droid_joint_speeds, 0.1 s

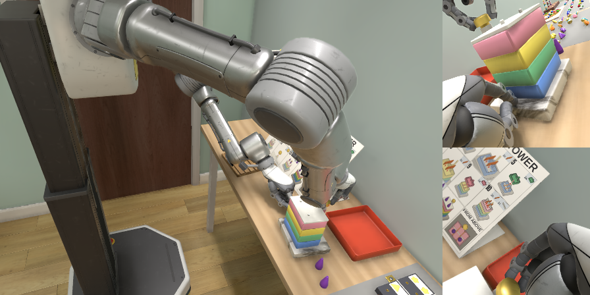R joints 65 77 -115 98 -8 -11 106, 592 -402 965, 0 0 -100, 95 33 0, 19, tips 16 33 133, 26 70 135, 6 65 133, -11 47 60. L joints 46 -4 -90 52 11 -15 60, 537 -273 816, 0 -27 -96, -59 78 -21, 0, tips 27 -85 102, 30 -118 131, 5 -44 71, -11 -41 63. Torso joints 910. Base. Camera 82 -842 1550, 30 76 -58, 94 -33 6

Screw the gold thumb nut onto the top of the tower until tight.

[0.00, 0.00, 0.00, 0.00, 0.00, 0.00, 0.00, 0.81, 0.000, 0.000, 0.000, 0.000, 0.000, 0.000, 0.000, 0.000, 0.000, 0.000, 0.000, 0.000, 0.00, 0.00, 0.00, 0.00, 0.00, 0.00, 0.00, 1.00, 0.000, 0.000, 0.000, 0.000, 0.000, 0.000, 0.000, 0.000, 0.000, 0.000, 0.000, 0.000, 0.000, 0.000, 0.000, 0.00]
